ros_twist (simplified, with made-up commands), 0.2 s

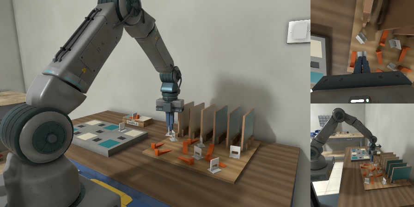R 599 13 912, 0 1 -100, 28 -96 -1, 2. Base. Camera -132 -457 1202, 78 59 -21, 60 -80 -2

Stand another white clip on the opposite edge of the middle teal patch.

twist: {linear: {x: -0.008, y: 0.201, z: 0.051}, angular: {x: 0.01, y: -0.01, z: -0.16}}
gripper: {position: 0.000}
cmd_vel: {linear: {x: 0.000, y: 0.000}, angular: {z: 0.00}}
